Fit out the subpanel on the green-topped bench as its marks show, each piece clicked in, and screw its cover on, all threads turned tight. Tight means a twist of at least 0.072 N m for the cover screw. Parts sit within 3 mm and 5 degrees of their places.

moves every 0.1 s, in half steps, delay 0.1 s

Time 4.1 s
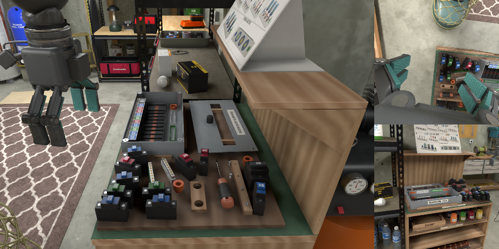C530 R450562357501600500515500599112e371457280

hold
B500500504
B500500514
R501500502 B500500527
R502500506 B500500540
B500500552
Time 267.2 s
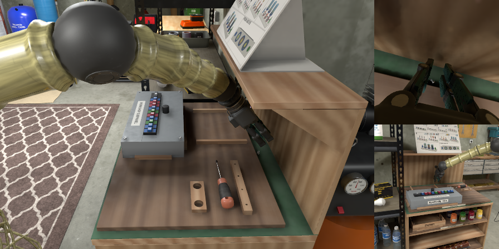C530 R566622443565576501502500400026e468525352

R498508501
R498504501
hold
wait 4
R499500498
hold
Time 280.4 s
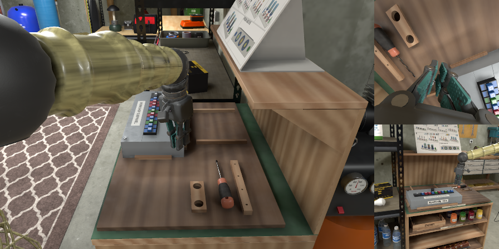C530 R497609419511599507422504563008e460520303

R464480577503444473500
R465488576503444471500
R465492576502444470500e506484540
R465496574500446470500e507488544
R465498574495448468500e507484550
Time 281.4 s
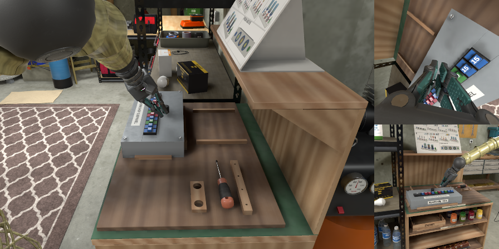C530 R479604458545584529419553474008e462510330

R465498576483454459500e493474587
R467498575483456457500e488474591
R467500573481458458500e484474597
R465498574479460459500e479474601
R465498574478462457500e472474606
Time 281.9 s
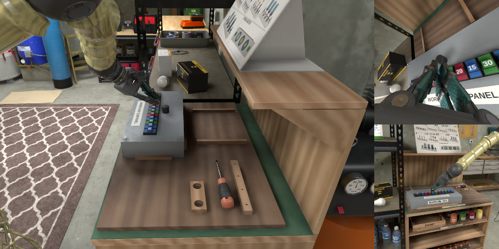C530 R469604480561568540467568435008e459503355

R465498574478464455500e463474611
R467498573475466454500e455474613
R467498573472468452500e446474617
R465500574472470452500e438476620
R465498574472474451500e430480620
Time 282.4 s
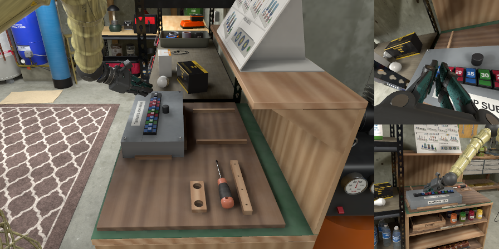C530 R460604500572550548518553417008e448495385

R465500574470476451500e424484620
R466502572470478451500e416490617
R467504569471480453500e414496611
R471506557475486460500e425504593
R477508544481490471500e444510569
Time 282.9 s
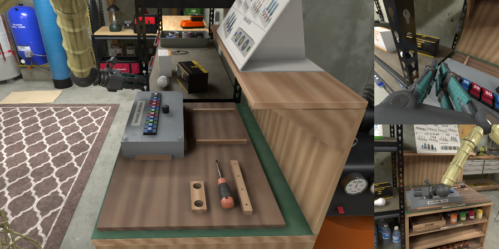C530 R452604518579531553550517415008e427492417

R487510524490494482500
R495510510495498491500
R499508503
hold
hold
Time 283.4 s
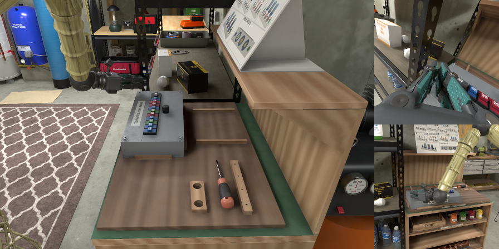C530 R449606525581523554555500417008e418494428

hold
hold
hold
R498502501
R498504501502500499500
R498506501
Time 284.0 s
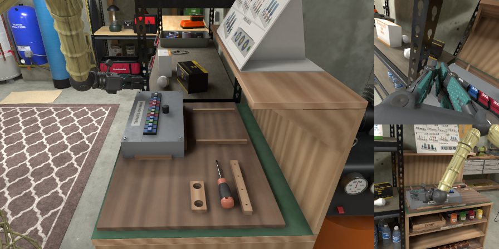C530 R449607525581523554555500416008e419494428

R500508500
R500506500
hold
R498500501
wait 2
R500500500
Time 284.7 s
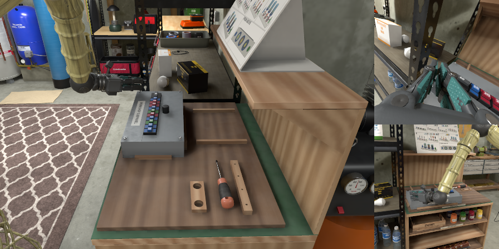C530 R448608525581523554555501416008e419496429

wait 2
R498500501
R497502499
R497504499e513510495
R498506501e524518491
R500510500e528522490
R500512500e526522491
R498510501e518516496
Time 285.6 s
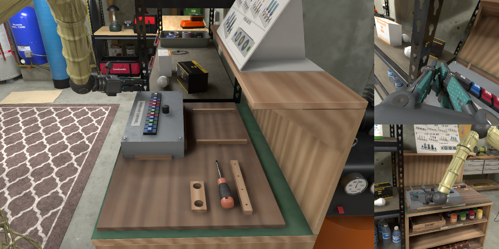C530 R448610525581523553555501416008e423499427

R500508500
R500504500
hold
hold
R500500500500500500510
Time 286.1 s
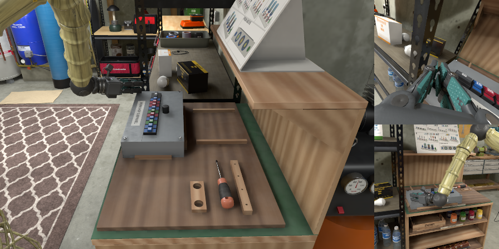C530 R448611525581523554555501417008e425501427

R500500500500500500507
hold
hold
hold
hold
R500488500499500503500
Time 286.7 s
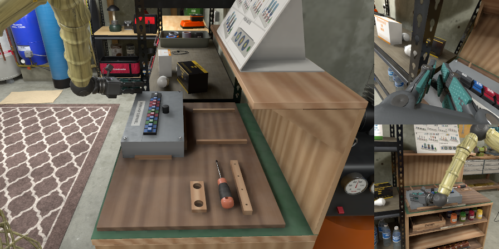C530 R448611525581523554555501417015e425501427

R501478502498500507500
R505478502492504526500e519472457
R509486501485506548507e535468432
R514490504480510564500e550478421
R512496504477514572500e587528410
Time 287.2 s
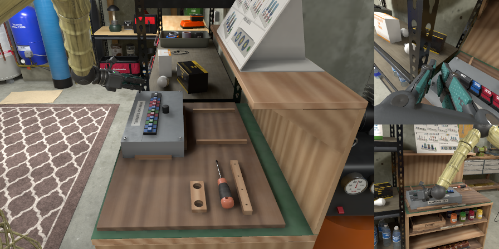C530 R449607525577541550552506415017e428496419

R511500507475516573500e610580414
R515504505475516568500e589590441
R516506503474518564500e556578474
R510506505470520566500e537580502
R506508506468520566500e524586521
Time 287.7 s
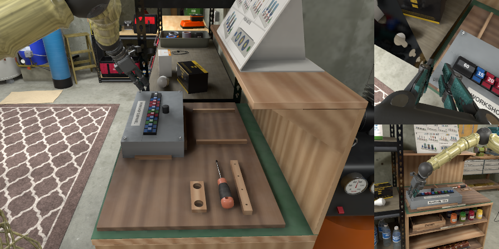C530 R453607526545585528534513407022e449511402

R508516504471518555500e513580531
R507518502477514538500e503562533
R500514500487508522500
R498510501
R500508500
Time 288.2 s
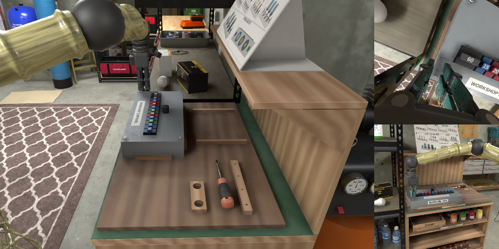C530 R455611527500600501514501401022e452528409

hold
hold
hold
R500500500500502500500
R500500500
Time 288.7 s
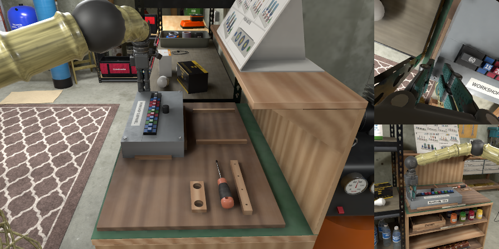C530 R455612527500600500514500401022e452529409

hold
hold
R495502498
R495506498
R495510498
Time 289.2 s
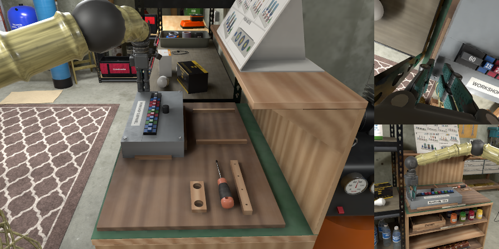C530 R454612526500600500513500401022e452529409

R497512499499500498500
R499510498
R500506500500500500478
hold
hold
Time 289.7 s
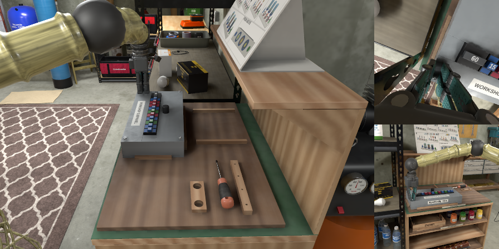C530 R454614526500600500513500401008e452530409

hold
R500500500500504500500
R499500496500524500500
R499500492500552500500e501490496
R498500488500578500500e498482494
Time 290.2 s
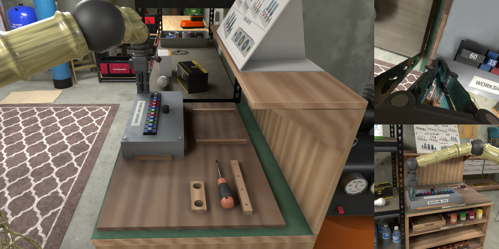C530 R454614526500600500500500400007e452529409

R495500487500594500500e494472496
R493500487498598501500e489468500
R490500489498600501500e487466500
R488500489497602499500e484466503
R487500492498604501500e481464507
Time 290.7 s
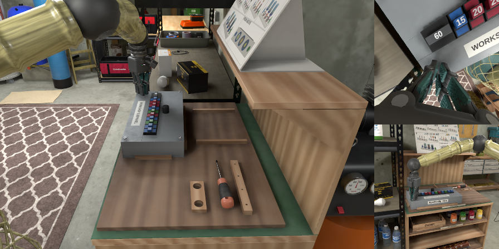C530 R453614522501600501423501436007e451522408

R485500495498604501500e478462510
R484500497498606501500e474462516
R483502500500606500500e472462516
R484502503500606500500e468464522
R485502505498606501500e464466525
